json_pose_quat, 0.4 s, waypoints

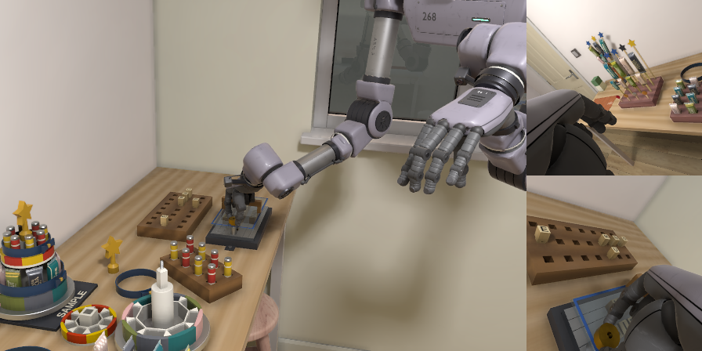R 366 -371 70, 2 -4 -100, -18 -98 4, 9, tips 14 29 124, 22 63 125, 5 45 63, -12 43 56, -28 40 50. L 439 260 394, 17 0 -99, -99 0 -17, 96, tips 15 12 123, 26 -105 124, 5 -106 125, -16 -106 122, -40 -102 103. Base. Camera 1025 656 620, -55 -76 -33, -82 57 5
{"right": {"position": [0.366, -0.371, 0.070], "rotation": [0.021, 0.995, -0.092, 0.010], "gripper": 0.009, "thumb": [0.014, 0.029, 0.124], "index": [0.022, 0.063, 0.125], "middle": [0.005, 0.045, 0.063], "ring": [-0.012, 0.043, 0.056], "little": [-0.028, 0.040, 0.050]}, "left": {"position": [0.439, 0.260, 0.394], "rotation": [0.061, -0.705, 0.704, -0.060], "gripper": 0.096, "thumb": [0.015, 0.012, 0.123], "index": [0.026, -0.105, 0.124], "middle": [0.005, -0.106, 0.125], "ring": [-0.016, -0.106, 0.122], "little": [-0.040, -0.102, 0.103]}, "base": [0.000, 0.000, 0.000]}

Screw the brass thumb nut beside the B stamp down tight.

{"right": {"position": [0.368, -0.368, 0.071], "rotation": [0.024, 0.858, -0.514, -0.004], "gripper": 0.000, "thumb": [0.019, 0.050, 0.117], "index": [0.020, 0.043, 0.117], "middle": [0.005, 0.044, 0.064], "ring": [-0.012, 0.042, 0.056], "little": [-0.027, 0.040, 0.051]}, "left": {"rotation": [0.060, -0.705, 0.704, -0.060]}, "base": [0.000, 0.000, 0.001]}
